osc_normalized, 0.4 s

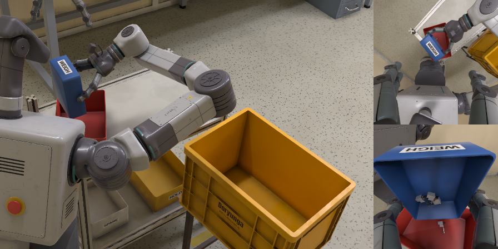R 523 -41 873, -57 67 -48, 76 65 0, 115, tips 0 -67 146, 12 66 147, -12 65 148. L 489 -41 1132, 0 0 -100, 0 -100 0, 126, tips 0 75 145, 12 -74 147, -12 -74 147. Camera -649 -521 1879, 73 7 -68, 17 -98 7

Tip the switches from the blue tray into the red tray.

[0.015, -0.008, -0.017, 0.190, 0.156, -0.090, -0.59, 0.000, 0.000, 0.000, 0.000, 0.000, 0.000, 0.000, 0.000, 0.000, -0.004, 0.000, 0.001, 0.000, 0.000, 0.000, -1.00, 0.000, 0.000, 0.000, 0.000, 0.000, 0.000, 0.000, 0.000, 0.000]
